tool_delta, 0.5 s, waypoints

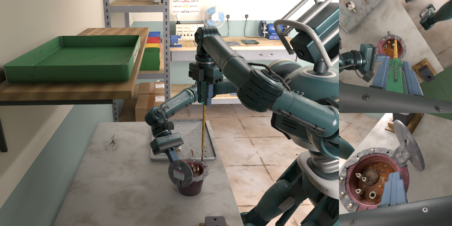R 25 603 919, 40 69 -60, -77 -10 -63, 0. L 114 366 964, 0 100 1, 64 0 -77, 23. Base. Camera 703, 0 39 92, 100 1 0

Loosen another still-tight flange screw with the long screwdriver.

R495499503501499501500 L501500503500500500477
